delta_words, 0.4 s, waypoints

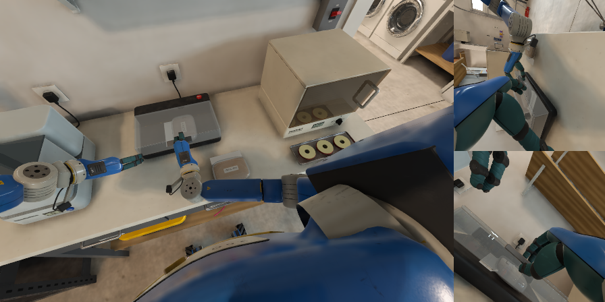R -181 588 396, -22 58 79, -16 -82 56, 12, tips 15 34 125, 21 59 124, 4 61 124. L -370 554 287, -17 78 60, -96 -1 -27, 96, tips 15 23 117, 21 -116 118, 4 -117 119. Camera 688, 0 85 52, 100 0 0

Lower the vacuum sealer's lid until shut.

R left 2 down 10 near 1 tipaway 0 close 12t502515495i500495499m500498500 L left 1t500500500i500500500m500500500
